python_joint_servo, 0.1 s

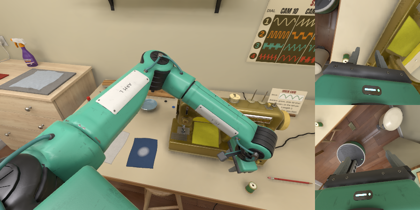R joints 140 83 -124 127 -76 100 -137, 403 -415 318, 0 0 -100, 0 -100 0, 110. L joints 96 12 -113 100 -101 77 40, 551 6 108, 20 17 -96, 75 61 27, 48. Torso joints 610. Base. Head 36 39. Camera 124 48 662, 63 46 -63, 59 -81 0
right.servo_j([2.446, 1.456, -2.159, 2.208, -1.330, 1.743, -2.397])
right.gripper.move(0.110)
left.servo_j([1.667, 0.203, -1.968, 1.739, -1.760, 1.352, 0.693])
left.gripper.move(0.048)
torso.move(0.610)
base.move(0.000, 0.000, 0.000)
head.move(0.630, 0.681)

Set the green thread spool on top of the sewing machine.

left.servo_j([1.616, 0.132, -1.926, 1.606, -1.672, 1.300, 0.279])
